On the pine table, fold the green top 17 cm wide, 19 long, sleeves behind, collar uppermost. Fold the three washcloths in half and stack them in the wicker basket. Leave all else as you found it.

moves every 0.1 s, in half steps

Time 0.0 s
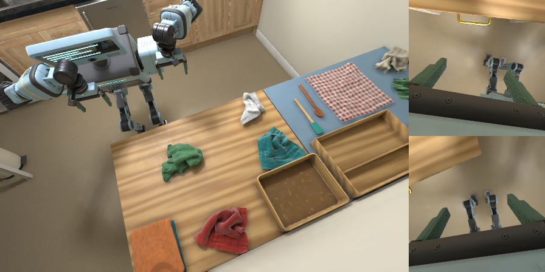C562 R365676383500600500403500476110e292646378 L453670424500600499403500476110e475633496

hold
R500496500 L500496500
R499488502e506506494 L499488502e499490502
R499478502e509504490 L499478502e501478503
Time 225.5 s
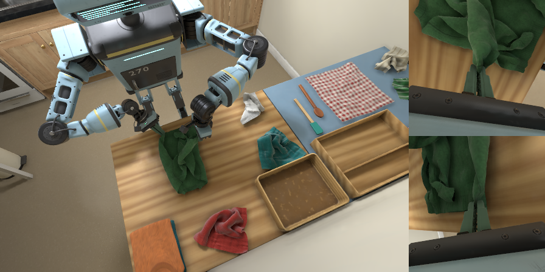C562 R434720370555580477418547468004e339663343 L485693347488599491463504593004e542630408

L554518500e522506526
L541522505498500499500
L535528510
L534526511
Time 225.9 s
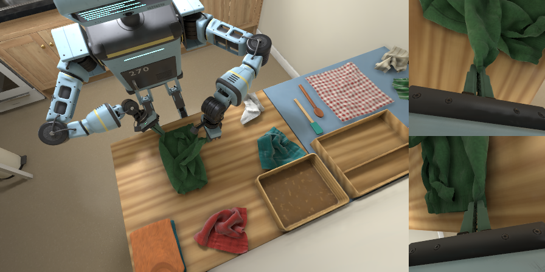C562 R434720370555580477418547468004e339663342 L493697348489599490463505593004e546632414

L534528511
L534528511
L535528510
L533526509
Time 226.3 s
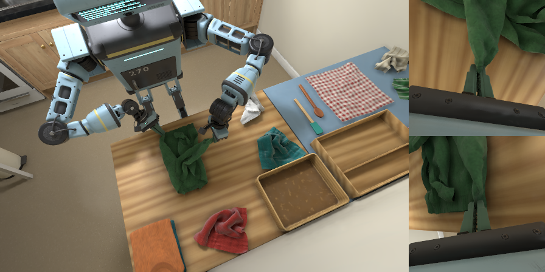C562 R434720370555580477418547468004e339663342 L502704350489599490463505593004e550635418

L521516506
hold
hold
hold
hold
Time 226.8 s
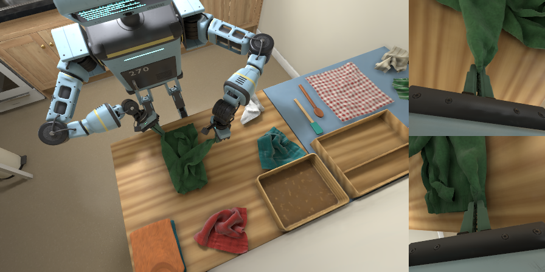C562 R434720370555580477418547468004e339663342 L503705351489599490463505593004e551636420

hold
L500500500
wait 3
L509516506
L516532509
L520540510e504512510
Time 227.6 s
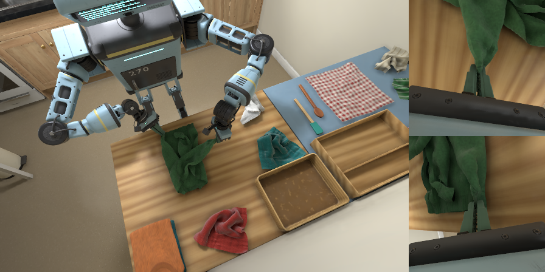C562 R434720370555580477418547468004e339663342 L505708351489599490463505593004e551638421

L518538509
L512536507
L506538507
L503536503
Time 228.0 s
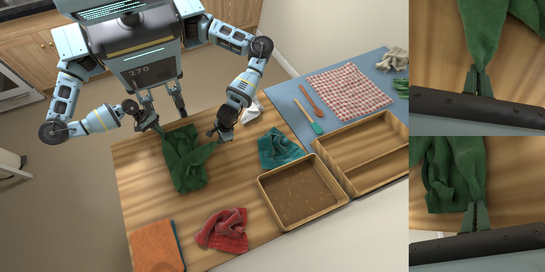C562 R434720370555580477418547468004e339662343 L508716353489599490463505593004e552641423

L501532503500500500511
L502520501
hold
L500500500
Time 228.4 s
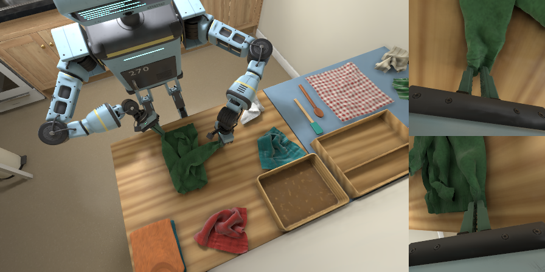C562 R434720370555580477418547468004e339662343 L508721353489599490463505593015e551643423

L499500502500500500515
L500500500
hold
hold
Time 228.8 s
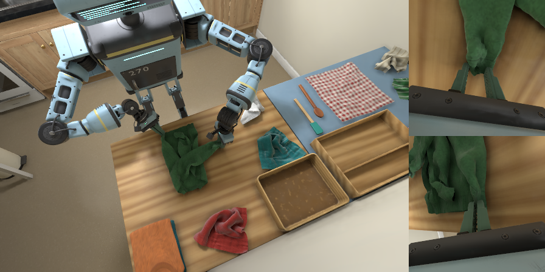C562 R434720370555580477418547468004e339662343 L508721353489599490463505593030e551643423

L500496500
L503478503
L507458505
L509448506e510470513
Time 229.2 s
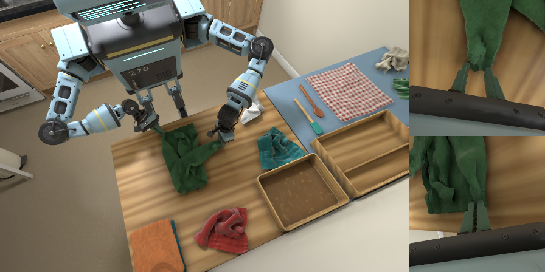C562 R434720370555580477418547468004e339662343 L509716354489599490463505593030e552641424

L503450508502500501503
L470462512503496503500
L436478515506492507503
L419484515505490509500
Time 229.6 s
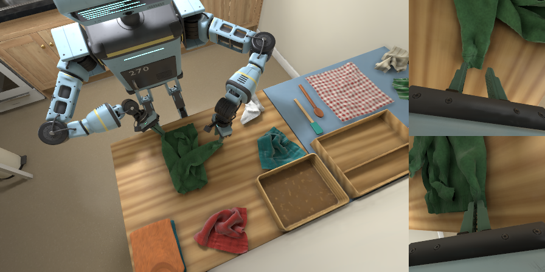C562 R434720370555580477418547468004e339662343 L503708356487599491460503592035e552637424

L417486514506490511503
L417486514506490511500e483496472
L417486514506490511500
L416484516504490510500
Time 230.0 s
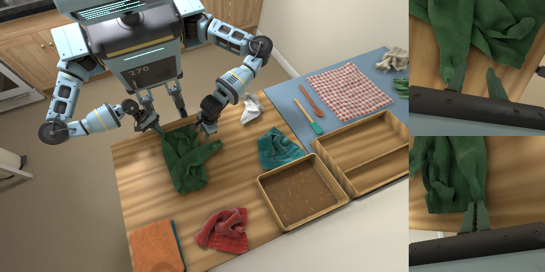C562 R434720370555580477418547468004e339662343 L487705359481598494455496589038e549637417

L419490515505490509505
L428500514504494506500
L439514512
L444522512e474508468
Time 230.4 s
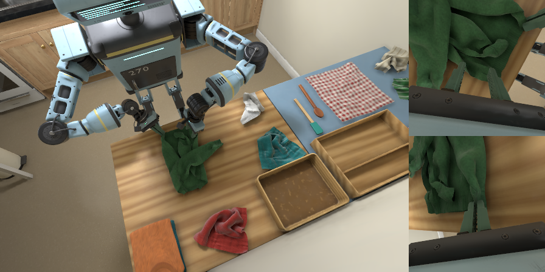C562 R434720370555580477418547468004e339662343 L469705363476597496450491586043e544639411

L444524512500500500505
L444522512
L447520513
L467514508
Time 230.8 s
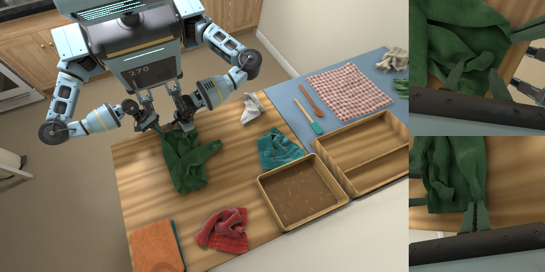C562 R434720370555580477418547468004e339663343 L459709365476597496450491586048e537642404

hold
L500500500
hold
L500500500500502500500
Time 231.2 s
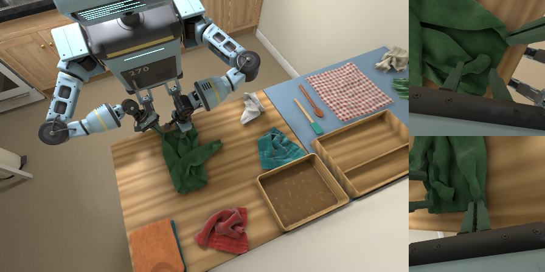C562 R434720370555580477418547468004e339663343 L456711366476597496450491586048e536642403

L496506500496516499500
L492512503493528497500
L490516504493536497500
L490516504493536495500
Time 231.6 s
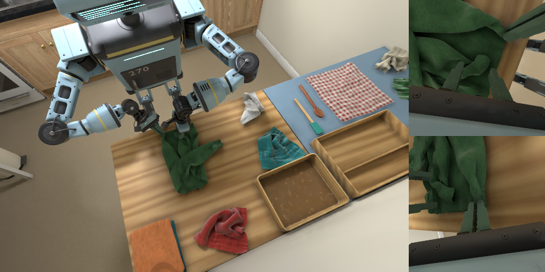C562 R434720370555580477418547468004e339663343 L455713366477597496466495594048e535643402

L490516503493536495500
L492516503493534497500
L495520502494522498500
L496524500e491506494
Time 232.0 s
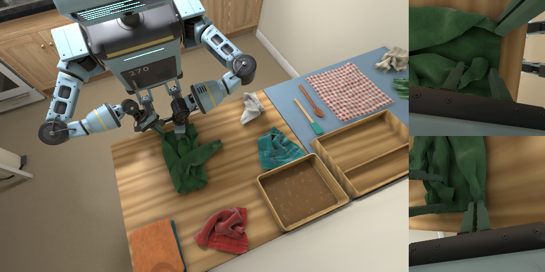C562 R434720370555580477418547468004e339663343 L453716367479598497488500599048e533645401

L496526500
L496524500
L497514501
L500504500
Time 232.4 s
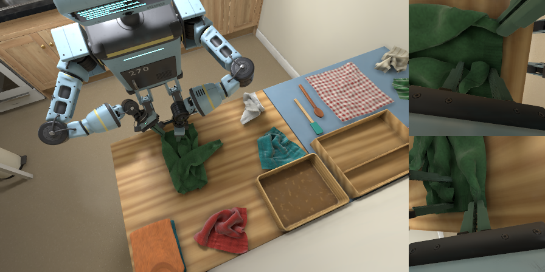C562 R434720370555580477418547468004e339662343 L452721367479598497488500599048e531647400

hold
L500500500500500500488
L500500500
hold
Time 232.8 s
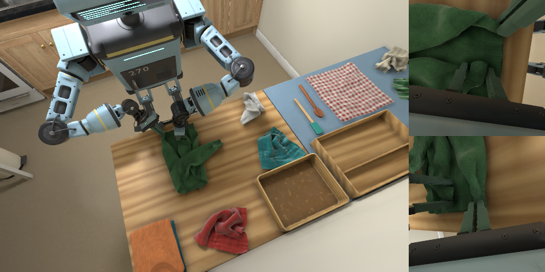C562 R434720370555580477418547468004e339662343 L452721367479598497488501599036e531647400

hold
L500500500500500500490
L500500500500500500490
L500500500500500500497
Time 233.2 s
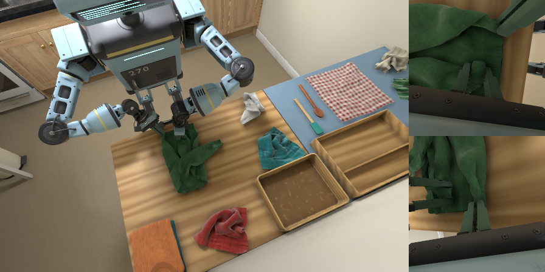C562 R434720370555580477418547468004e339662343 L452721367479598497488501599023e531647400

hold
hold
hold
L500500500500500500490
hold
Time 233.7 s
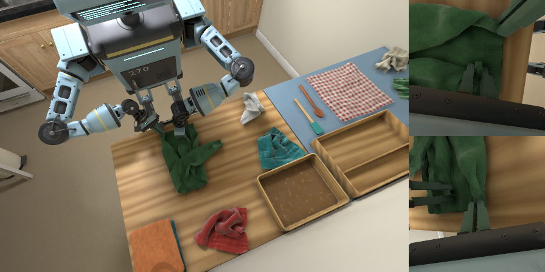C562 R434720370555580477418547468004e339662343 L452721367479598497488501599013e531647400

L500500500500500500497
hold
hold
hold
L500500500500500500495
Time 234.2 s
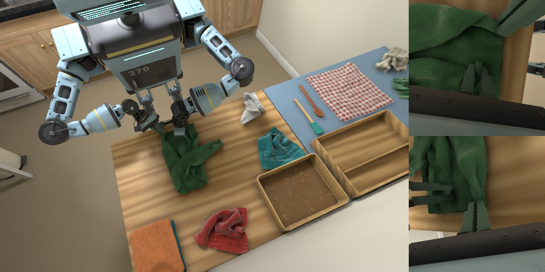C562 R434720370555580477418547468004e339662343 L452721367479598497488501599005e531647400

L500500500500500500495
hold
hold
hold
L500500500500500500490
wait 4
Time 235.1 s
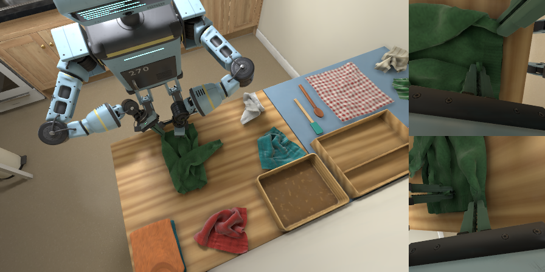C562 R434720370555580477418547468004e339662343 L452721367479598497488501599004e531647400

L500488496
L496468488
L495454481
L496450479
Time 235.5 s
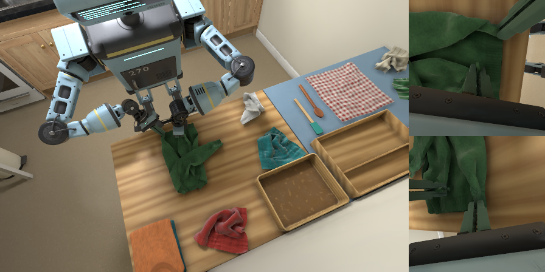C562 R434720370555580477418547468004e339662343 L452715365479598497488501599004e531644399

L498460484
L499480493
hold
hold
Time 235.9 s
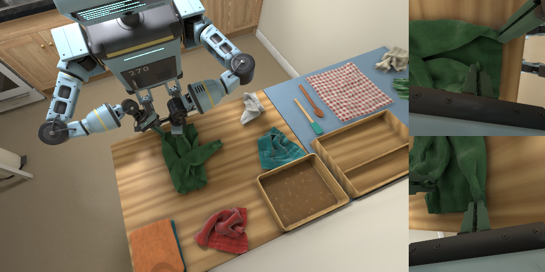C562 R434720370555580477418547468004e339662343 L451710363479598497488501599004e531641398

L487496490501500507500
L474490483504502512500
L470490479503502514500e490504492
L471490480500502515500
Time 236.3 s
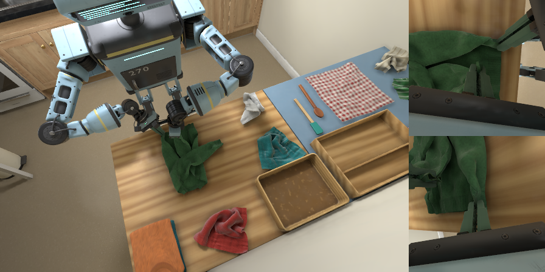C562 R434720370555580477418547468004e339663343 L447708360472596499489498599004e529642397

L471490480500502515500
L471490482503502514500
L472502489
L473510493
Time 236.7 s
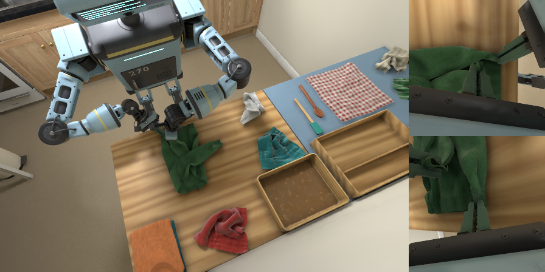C562 R434720370555580477418547468004e339663342 L442707356464593501491496599004e526645395

L473516498
L475518499
L475518499
L477516497
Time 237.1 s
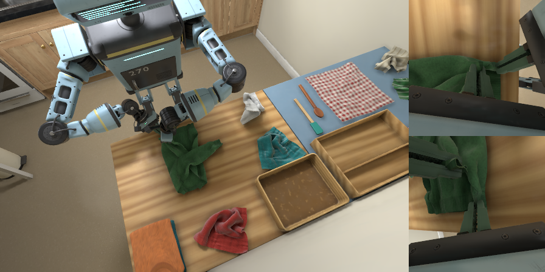C562 R434720370555580477418547468004e339663342 L435711356464593501491496599004e522647393

L486510499
hold
hold
hold
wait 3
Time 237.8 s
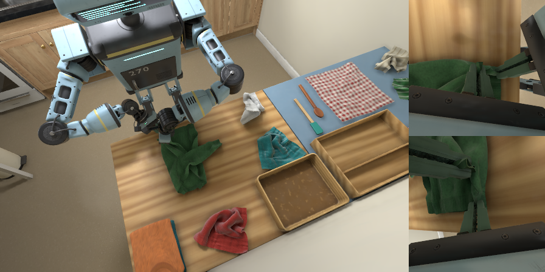C562 R434720370555580477418547468004e339663342 L433712356464593501491496599004e520648392

L511480489
L522460477
L530450469e514468503
L530452469e512468503
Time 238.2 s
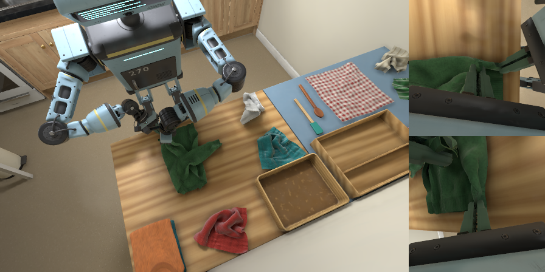C562 R434720370555580477418547468004e339663343 L437705352464593500491496599004e522644393

L529452471e510472502
L523458475e508478501
L504484489
L483514504
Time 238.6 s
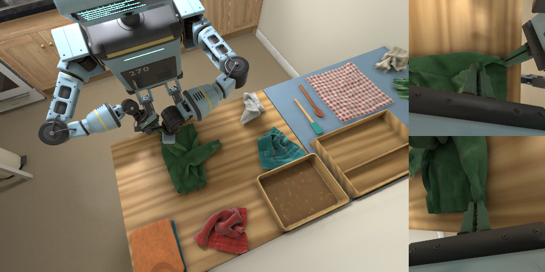C562 R434720370555580477418547468004e339663342 L441697347464593500491496599004e523640393

L473532515
L473532515
L478532517
L484532517
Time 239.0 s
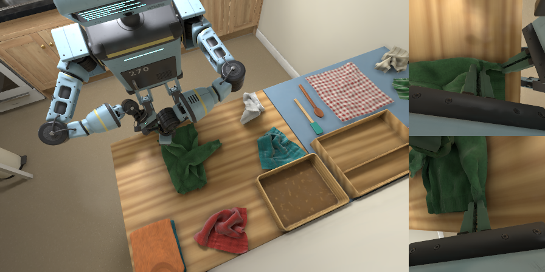C562 R434720370555580477418547468004e339663342 L436703349464593500491496599004e520644391

L486530518
L488530519
L488532519
L488530519e496512500
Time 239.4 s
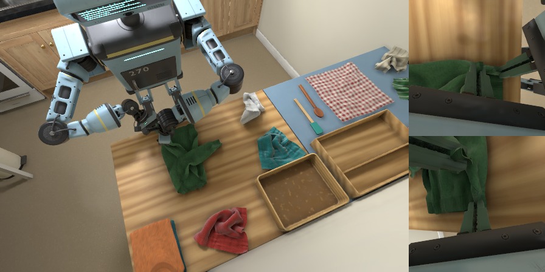C562 R434720370555580477418547468004e339663342 L433711354464593501491496599004e520648392

L493528512e497508501
L498526506
L501526503
L501522503
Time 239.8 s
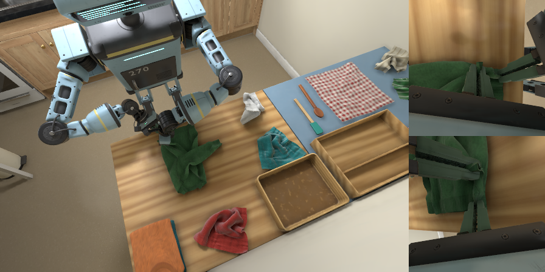C562 R434720370555580477418547468004e339663343 L432717356464593501491496599004e519650392

L501514503
hold
hold
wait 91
L500500500500500500520
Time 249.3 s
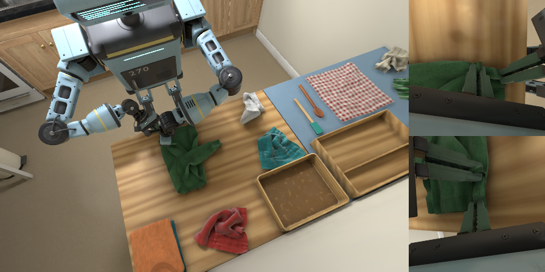C562 R434720370555580477418547468004e339663343 L433718356464593501491496599004e519651392

hold
hold
hold
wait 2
L500498500
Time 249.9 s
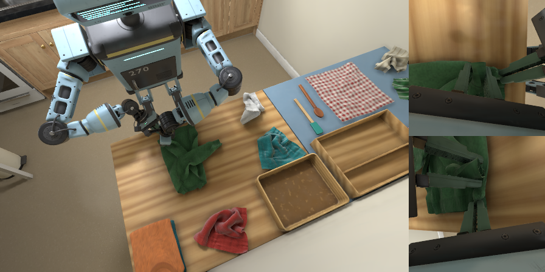C562 R434720370555580477418547468004e339663343 L433718356464593501491496599024e519651392

L502488501
L504478501500500500504
L506474502
L508474501500498500505
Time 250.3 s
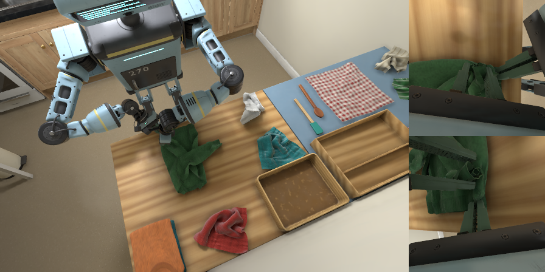C562 R434720370555580477418547468004e339663343 L433714357464593500491496599030e520649392

L522474500500488496500
L533476498502480490500
L538478498503476488500
L538478498503476488504e517468507
